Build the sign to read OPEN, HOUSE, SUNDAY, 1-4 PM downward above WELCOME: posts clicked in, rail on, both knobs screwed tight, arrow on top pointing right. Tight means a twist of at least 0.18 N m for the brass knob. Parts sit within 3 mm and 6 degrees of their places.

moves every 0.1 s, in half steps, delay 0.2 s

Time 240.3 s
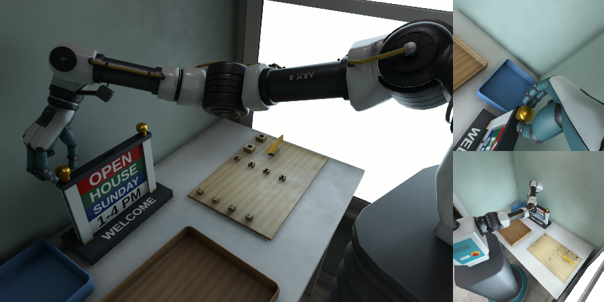C536 R417610382500600500447500415034t514522625i523571625m506571625r490540566l478539559e507568395

R504496500500506500500t501504500i500497500m500497500
R504496498500516500500t501506500i500496500m500495500
R504496500501536502500i500496500
R504496500501556502500t500501500i500499500m500499500
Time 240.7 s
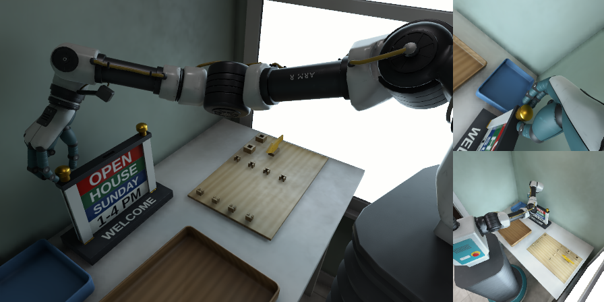C536 R417610383501600500444500417030t515524625i523569625m506570625r490540566l478539559e507568395

R506496500500566500500t501513497i499495499m500496498r500500499l500500499
R506496498500570500500t503529489i498487496m500488495r500500497l501500497
R503496497498570501500t505537483i498482493m500483492
R502496495498570501500t505533485i498482494r500500497
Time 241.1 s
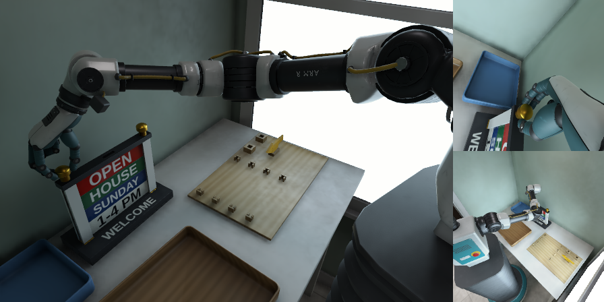C536 R418610383500600501412501452022t515530624i523567625m506566625r490540565l478539558e517565409

R500496496500576500500i498481494m499483493r500500497l501501498
R500498496500588500500t505532486i497482494l501501498
R501498497500598500500t504528489i497485496m499486495r500500497l500500498
R499498498500606500500t503523492i498488497m500490497r500500497l500500498
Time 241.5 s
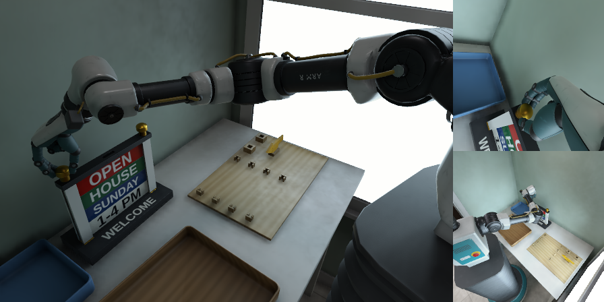C536 R418610383500600500400500507020t515530624i524566625m506565624r490540561l479540555e519573406

R499498498502612499500t503518494i499491497m500492497l500500498
R499498498501614497500t502514496i499494498m500495498r500501497l500501498
R501498497501610497500t502510497i499496499m500498499l500501498
R501498497502596499500t502509498i499498500m500499500
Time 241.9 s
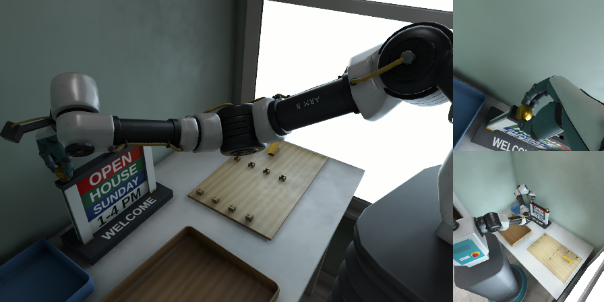C536 R418610383500600499435500576022t515528624i524565625m506564625r490540558l479540553e510587379

R503498497502584499500r499501499l500501499
R503498497501566497500t504516496i499496499m499496499r499502499
R503498497501536497500t505519495i499494498m499495498
hold
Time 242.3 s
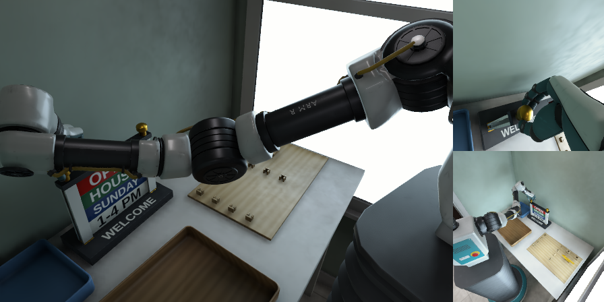C536 R417610383499600500492500600023t513527624i524565625m506564625r490542556l478541551e499578358

hold
R504498498497494499500t505514496i499495498
R504498498497484499500t502506499i500498500m500498500
R504498498499458498500t500499500i500501500m500501500
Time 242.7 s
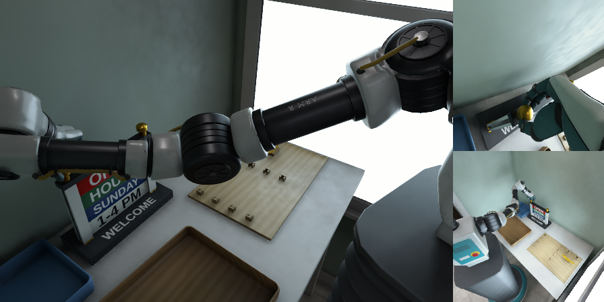C536 R417610383500600500496500600022t514528624i523565625m505564625r490543556l478542551e499577357

R504498498499432498500t499497500i500503500m500503500
R504498500499414498500t499496500i500505500m500505500
R504498500499400498500i500503500
R506496498499390498500i500502500
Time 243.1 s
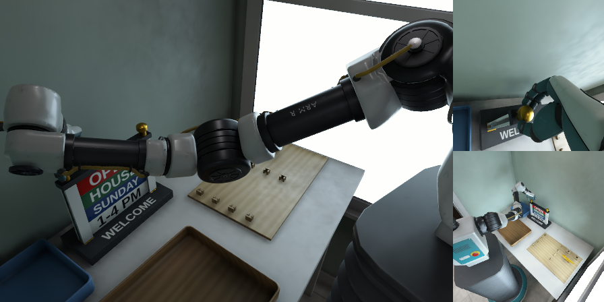C536 R417611383500600500454499589029t514523624i523568625m505567625r490543556l478542551e507586370

R505496496497384499500
R506494493497388499500
R506494493497398499500m500501500r500499504l500499503
R504496494497406499500t501500500i500501500m501501500
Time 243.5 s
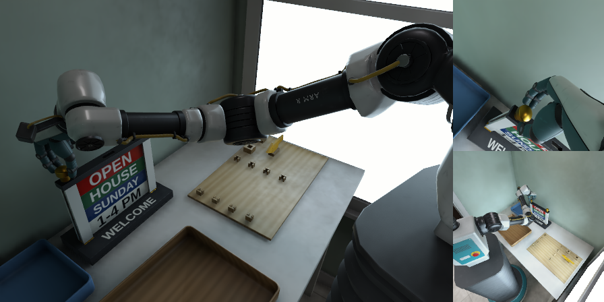C536 R417611383500600501404500528032t514522624i523570625m505569625r490543556l478542551e518579400

R500496496497416499500m501501500r501497504l501498506
R501494497498426501500m501501500r500499505
R502496499498430501500r500499505l500500503
R501496502498432501500r500501503l500500502
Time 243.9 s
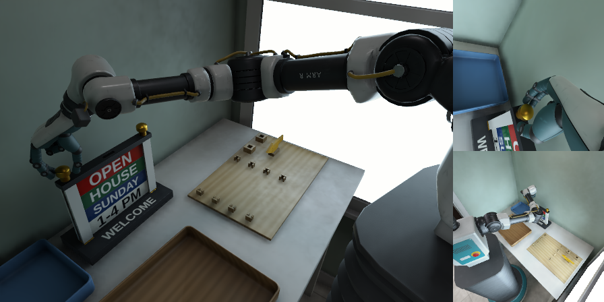C536 R418611383500600501404501472033t514522624i523571625m506570625r490540561l478540556e519567410

R502496499497434499500r500500502l500500502
R503496497500436500500r500500502
R504496494501440502500
R504496494500462500500
